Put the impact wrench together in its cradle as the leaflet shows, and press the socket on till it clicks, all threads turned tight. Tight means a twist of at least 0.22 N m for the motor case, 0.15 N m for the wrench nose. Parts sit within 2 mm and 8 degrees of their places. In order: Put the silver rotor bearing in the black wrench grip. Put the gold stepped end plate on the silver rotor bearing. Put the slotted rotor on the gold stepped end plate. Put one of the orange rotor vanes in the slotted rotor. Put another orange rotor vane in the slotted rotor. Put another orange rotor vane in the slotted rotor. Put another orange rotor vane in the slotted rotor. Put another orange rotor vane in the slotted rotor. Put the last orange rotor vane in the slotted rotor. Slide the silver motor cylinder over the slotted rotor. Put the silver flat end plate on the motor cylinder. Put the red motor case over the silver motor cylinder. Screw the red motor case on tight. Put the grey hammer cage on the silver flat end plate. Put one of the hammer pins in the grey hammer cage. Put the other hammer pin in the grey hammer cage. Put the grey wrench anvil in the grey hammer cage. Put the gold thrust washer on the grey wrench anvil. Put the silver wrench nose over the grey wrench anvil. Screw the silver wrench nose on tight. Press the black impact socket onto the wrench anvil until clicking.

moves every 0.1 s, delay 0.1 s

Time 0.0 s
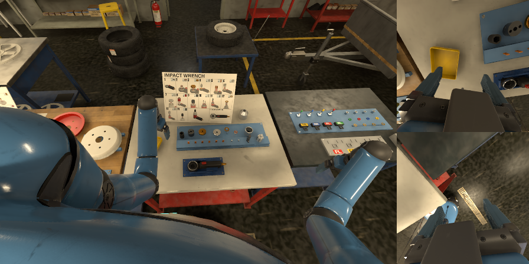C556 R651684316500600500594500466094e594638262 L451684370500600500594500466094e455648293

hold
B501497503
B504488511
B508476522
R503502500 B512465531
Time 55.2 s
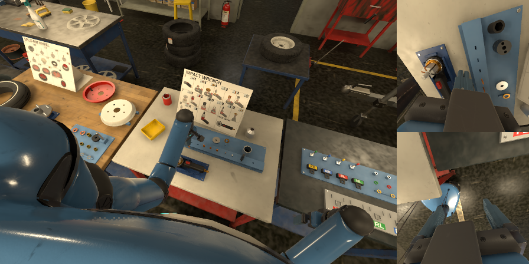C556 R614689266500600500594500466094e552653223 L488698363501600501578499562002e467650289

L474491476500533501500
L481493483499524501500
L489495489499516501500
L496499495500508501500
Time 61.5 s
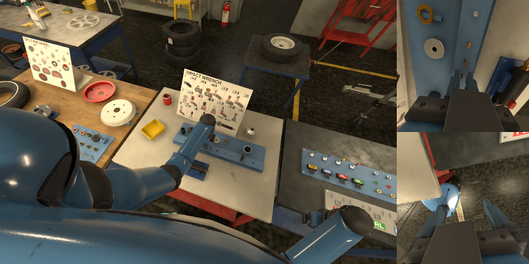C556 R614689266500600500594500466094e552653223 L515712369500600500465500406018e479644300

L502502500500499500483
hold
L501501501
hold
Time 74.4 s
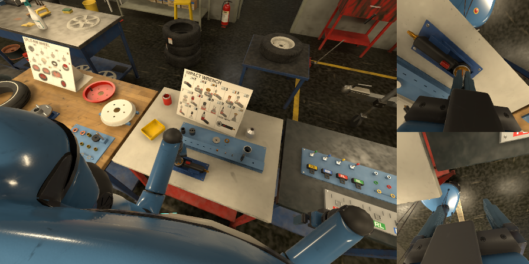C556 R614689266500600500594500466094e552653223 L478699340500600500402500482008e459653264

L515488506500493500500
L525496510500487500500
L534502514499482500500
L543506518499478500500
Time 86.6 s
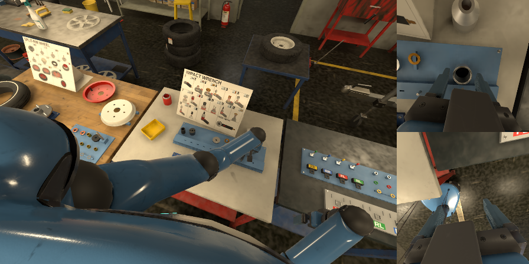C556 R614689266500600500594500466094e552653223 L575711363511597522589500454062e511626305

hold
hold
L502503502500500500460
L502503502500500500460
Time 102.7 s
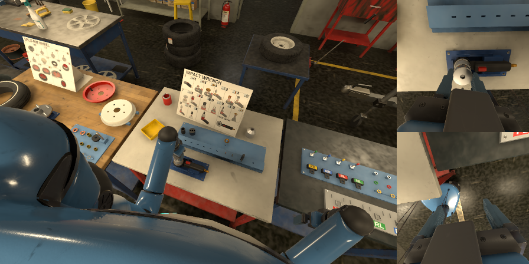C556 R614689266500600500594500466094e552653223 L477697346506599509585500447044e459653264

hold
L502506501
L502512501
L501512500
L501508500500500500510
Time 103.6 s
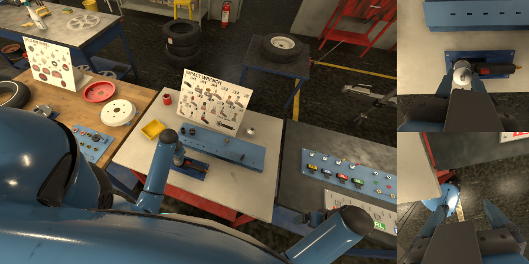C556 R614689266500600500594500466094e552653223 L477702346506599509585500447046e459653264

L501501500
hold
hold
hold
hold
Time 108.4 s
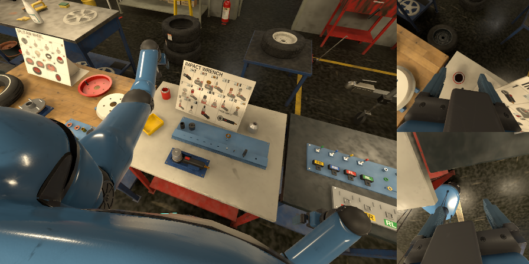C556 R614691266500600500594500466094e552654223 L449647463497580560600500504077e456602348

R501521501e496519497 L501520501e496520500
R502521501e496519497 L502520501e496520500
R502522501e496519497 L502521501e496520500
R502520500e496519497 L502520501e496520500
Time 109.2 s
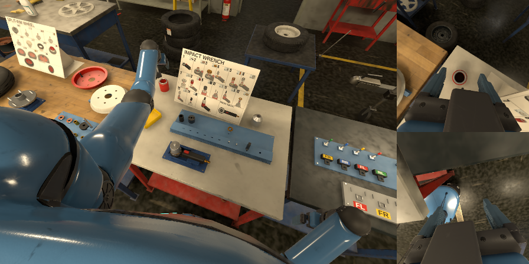C556 R614691266500600500594500466094e552654223 L449647463497580560600500504077e456602348

R501521500e496520497 L502521501e496520500
R501521501e496520497 L501521501e496521500
R502522501e497520497 L501521500e496521500
R502522500e496519497 L501521500e496521500
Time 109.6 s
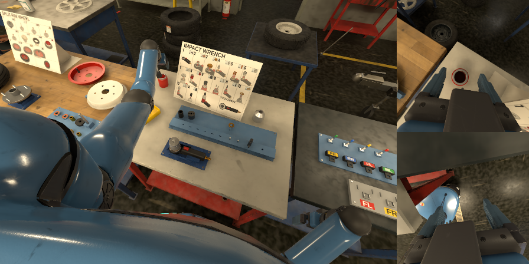C556 R614691266500600500594500466094e552653222 L449647463497580561600500504077e456601348

R501520500e496519497 L502520501e497520500
R501519500e497520497 L502519501e497520500
R501517501e498520498 L501516500e497521500
R501512501e498516498 L501512500e496516500
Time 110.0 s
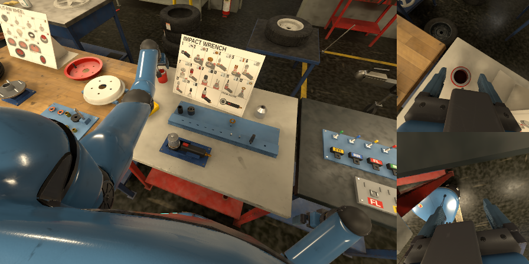C556 R614691265500600500594500466094e551653223 L449646463497580561600500504077e456601348

R501507500e497508497 L501507501e496508500
hold
hold
hold
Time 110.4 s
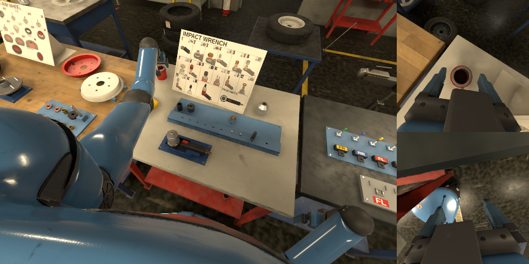C556 R614689265500600500594500466094e552653223 L449645463497580561600500504077e456601348

hold
L501513500
L501523500
L501525500
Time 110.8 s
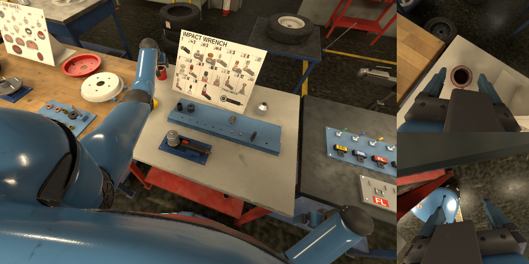C556 R614689265500600500594500466094e552653223 L449647463497580561600500504077e456601348

L501520500
L501512500
hold
hold
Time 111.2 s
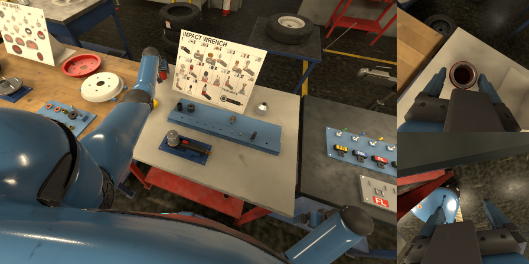C556 R614689265500600500594500466094e552653223 L449655462497580560600500504077e456601348

L502501501500500500460
L502502501500500500460
L501501500500500500460
L501501500
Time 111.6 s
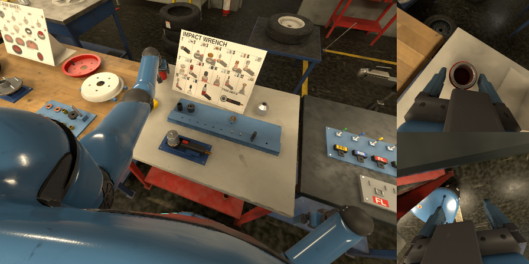C556 R614689265500600500594500466094e552653223 L449655463497579561600500505077e456601348

hold
hold
L501501500499500501460
L501501500499500501460
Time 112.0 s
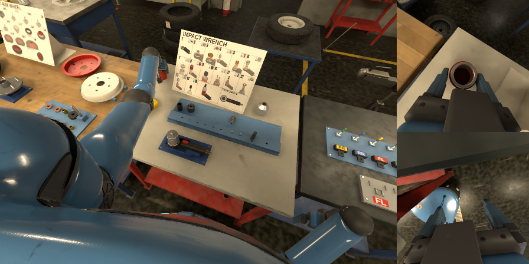C556 R614689265500600500594500466094e552653223 L449655463497579561600500505060e456601348

L502502501500500500490
L502502501500500500490
L501502500500500500490
hold
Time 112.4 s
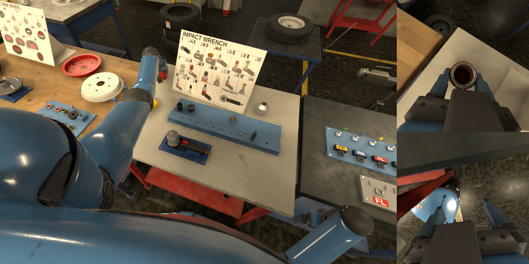C556 R614689265500600500594500466094e552653223 L449655463497580560600500505059e456600348

hold
hold
hold
R501500501 L501500500
R501497501e497494497 L501497500e497494500
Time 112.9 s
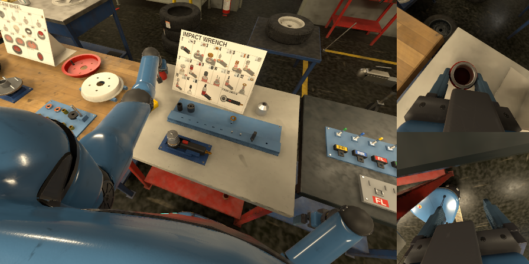C556 R614689265500600500594500466094e552653223 L449655463497580561600500505059e456601348

R501491501e497488497 L501491501e497487501
R501486500e496483497 L501483501e497483500
R502482500e497480497 L502480500e497482499
R502478500e497479498 L502476500e497480499
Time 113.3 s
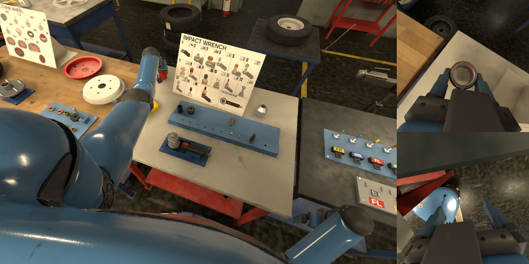C556 R614689265500600500594500466094e552654223 L449655462497580560600500505059e456602348

R501476500e498479498 L501474501e497481499
R501478500e497480497 L501477501e496481499
R501482501e497480497 L501480501e496481499
R501482501e497480497 L502481500e497481499
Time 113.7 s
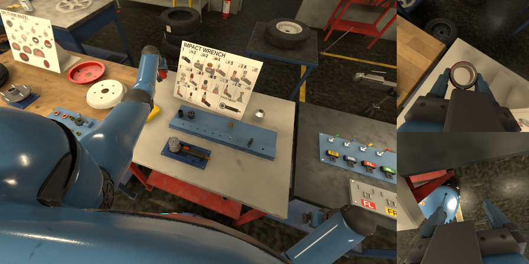C556 R614687265500600500594500466094e552654223 L449653463497580560600500505059e456602348

R502483500e496479497 L502482500e496481499
R502482500e496479497 L502481500e496480500
R501481500e496479497 L501480501e496480500
R501482501e496480497 L501481501e496480500
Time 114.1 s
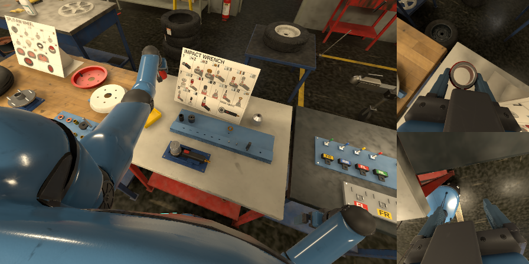C556 R614688265500600500594500466094e552654223 L449653463497580560600500505059e456602348

R501482501e496480497 L501481500e496481499
R501481501e496479497 L501480500e496481499
R502480500e496479497 L502480500e496480500
R502481500e496479497 L502480501e496480500
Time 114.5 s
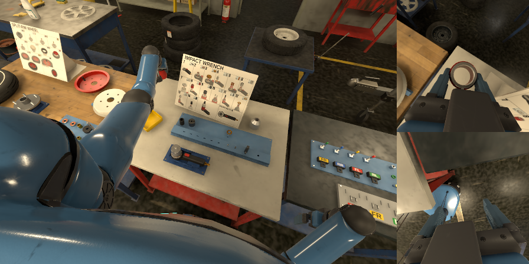C556 R614688266500600500594500466094e553654223 L449653462497580560600500505059e456602348

R501482500e496480497 L502481501e496480500
R501484501e496480496 L501482500e496481500
R502482501e496479496 L501481500e496481499
R502480500e496479497 L501480501e496480500
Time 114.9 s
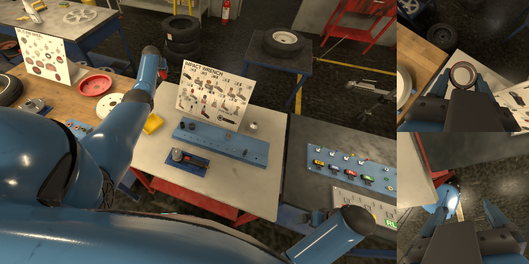C556 R614688266500600500594500466094e553654223 L449654463497580560600500505059e456602348

R501482500e496480496 L502481501e496480500
R501485500e495480496 L502483500e496481500
R501488500e494479495 L502487500e496480500
R502493501e495485496 L502492500e496485500
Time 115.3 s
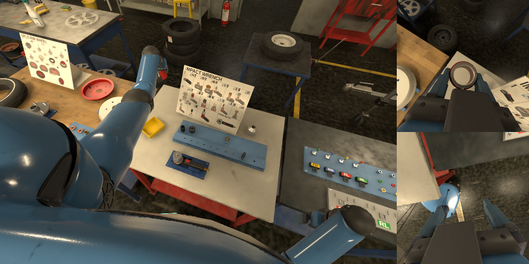C556 R614689265500600500594500466094e552653223 L449655463497580560600500505059e456601348

hold
hold
hold
hold
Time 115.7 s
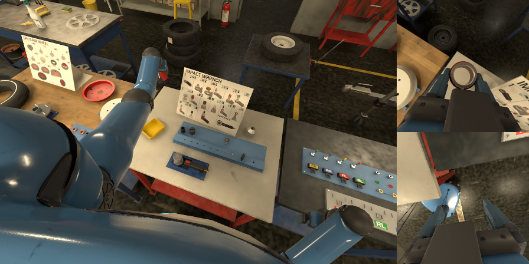C556 R614690266500600500594500466094e552653223 L449655462497580560600500505059e456601348

L501500501
L501500499
R501501500 L503503492500501500500
L506507484500502500500
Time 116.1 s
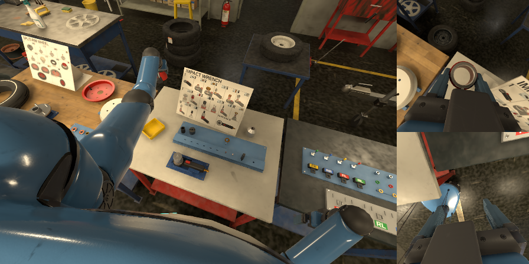C556 R614690266500600500594500466094e552653223 L449655462497580560600500504059e456601348

L508509474500503500500
L510510466500504500500
L512511456500504500500
L514512448500505500500
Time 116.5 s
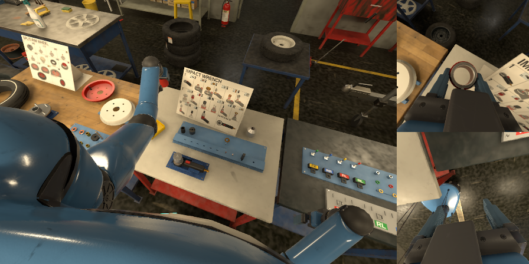C556 R614690265500600500594500466094e552653223 L453660446501580560600500499059e458625331

L515513444500506501500
L515514443500506500500
L515515443500506500500
L515515443499506500500
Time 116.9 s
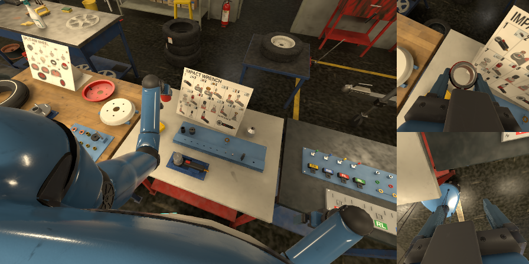C556 R614690266500600500594500466094e552653223 L458665424505579561600500491059e459639315

L516515442499506500500
L516515442500506500500
L516516442500506500500
L516515443500506500500
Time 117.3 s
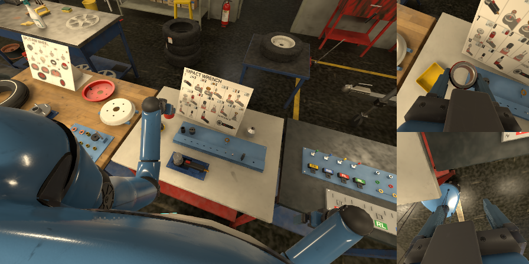C556 R614690266500600500594500466094e552653223 L465671394511579560598500481059e460651284

L515515443500506500500
L515515443500506500500
L516515442499506500500
L516515443499506500500
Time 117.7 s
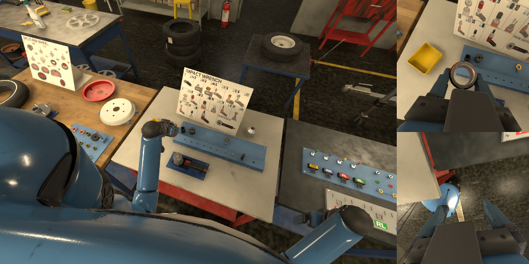C556 R614690266500600500594500466094e552653223 L470677372516579559596501473059e460653264

L514514448500505500500
L512513456500504500500
L510512468500503500500
L507511479500502500500
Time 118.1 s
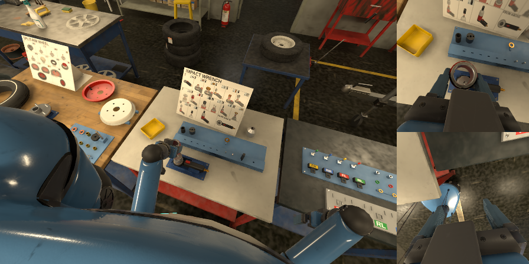C556 R614690266500600500594500466094e552653223 L475682350520579557594501467059e457650241

L505509489499502500500
L503507497
L502505501
L502503501
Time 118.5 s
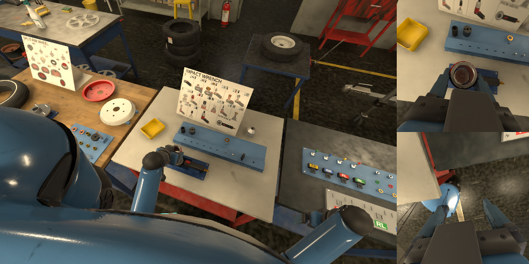C556 R614690266500600500594500466094e552653223 L476685346521580557593500464059e455647234

L502502501
hold
hold
hold
hold
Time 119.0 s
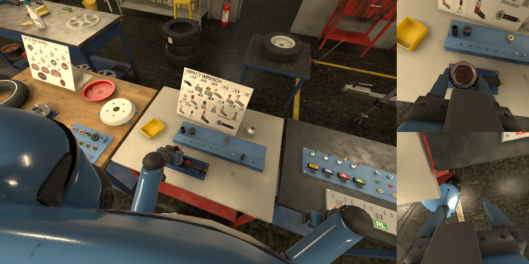C556 R614690266500600500594500466094e552653223 L476686346521580557593500465059e455648234

L503500501
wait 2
L502500500
L503500500
L504502500500499500500
L504504500
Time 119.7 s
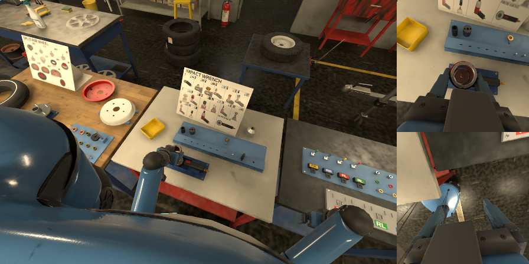C556 R614690266500600500594500466094e552653223 L477686346521580557594500465059e455648234

L503505500
L502505501
L502505501
L502506500
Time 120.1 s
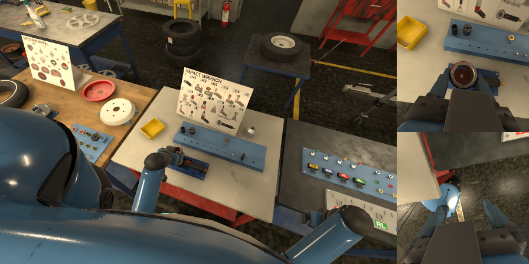C556 R614690266500600500594500466094e552653223 L477688346521580557594500465059e455648234

L503506500
L503506500
L502505501
L501505500
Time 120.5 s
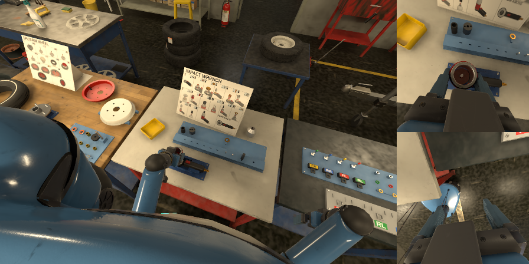C556 R614690266500600500594500466094e552653223 L477690346521580557594500465059e454647234

L502506500
L502506500
L502506501
L502506501
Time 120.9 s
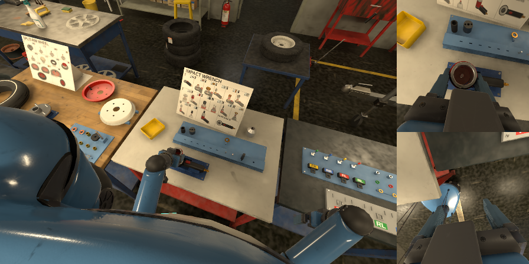C556 R614690266500600500594500466094e552653223 L477692346521580557594500465059e455647234

L502505500
L502505500
L502506500
L502506501
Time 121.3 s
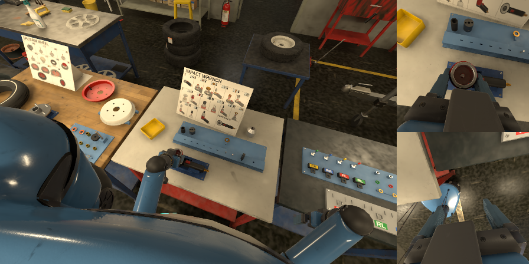C556 R614690266500600500594500466094e552653223 L477695346521580557594500465059e455647234

L502505500
L503505500
L503506500
L502506501
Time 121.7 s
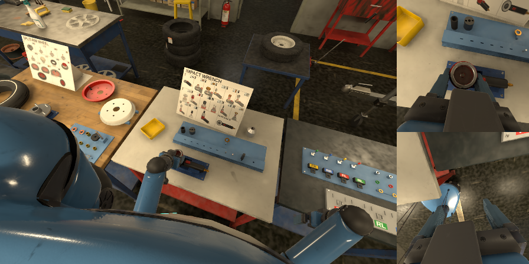C556 R614690266500600500594500466094e552653223 L477697346521580557594500465059e455647234

L502505501
L502505500
L502506500
hold
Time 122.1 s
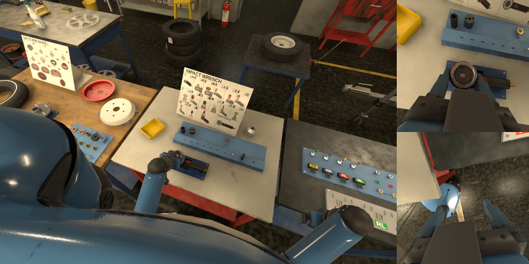C556 R614690266500600500594500466094e552653223 L477699346521580557594500465059e455647234

hold
hold
L502501501500500500511
hold
hold
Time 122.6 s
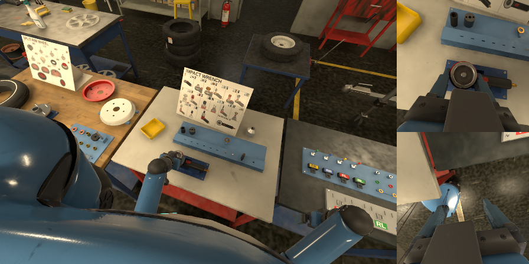C556 R614690266500600500594500466094e552653223 L477700346521580557594500465059e455647234

hold
hold
L502501500498495501500
L502501500497488501500
